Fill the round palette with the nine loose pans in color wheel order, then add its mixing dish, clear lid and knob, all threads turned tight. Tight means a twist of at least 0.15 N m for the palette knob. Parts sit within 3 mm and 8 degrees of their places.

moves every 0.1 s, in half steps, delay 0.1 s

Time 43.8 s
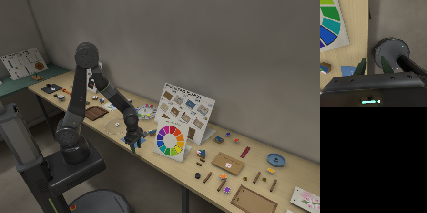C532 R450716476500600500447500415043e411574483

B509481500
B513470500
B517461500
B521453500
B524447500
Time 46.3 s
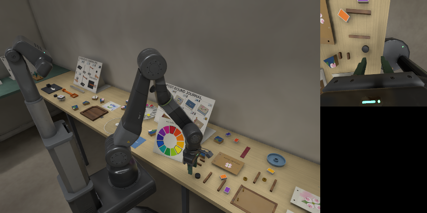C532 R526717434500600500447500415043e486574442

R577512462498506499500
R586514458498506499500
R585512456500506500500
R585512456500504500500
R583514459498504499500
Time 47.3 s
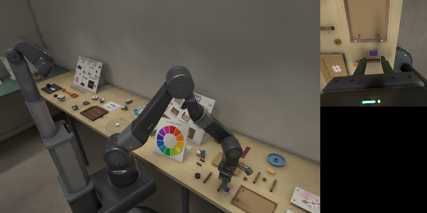C532 R564724416499600500440500420043e511590431

R501500498
hold
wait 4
R497496501
hold
hold
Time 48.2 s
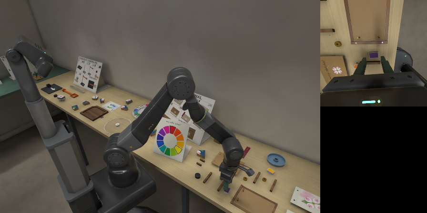C532 R565724415500600500440500420043e512591431

hold
R498518499
R499536497498502499500
R499540497
R497532501
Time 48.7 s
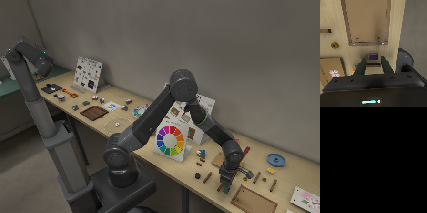C532 R565729415500600500440500420043e514593431

R497522501
R497512501
R497504501
R497500501
hold
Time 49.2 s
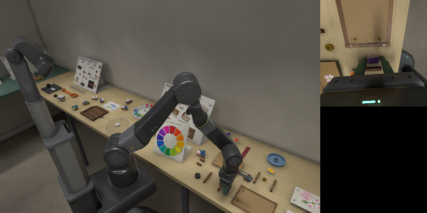C532 R565734415500600499440500420043e518597431

hold
R498498499500500500460
R498498499500500500460
R497498501500500500460
hold
R499498502500500500469
hold
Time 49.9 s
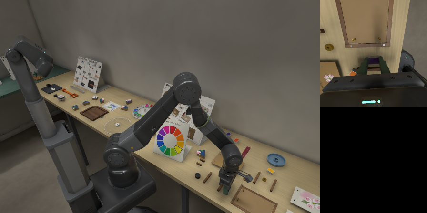C532 R565734415500600499440499420031e518597431

R497486501
R496462500501498498500
R491434504501494498500
R479410511500492500500
R459406525499490502500
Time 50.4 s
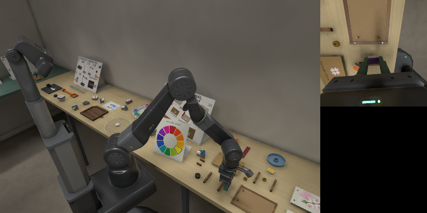C532 R564724415501600500442500419031e513592431

R436420536500488500500
R417446548500488500500
R406472555502488501500
R402488558501488503500
R399496559499488502500
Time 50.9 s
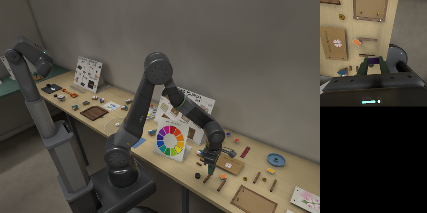C532 R545709427501600500451500413031e492576436

R399498559500488500500
R399500559502488501500
R401500560502488501500
R402500562500488500500
R404500563500488500500
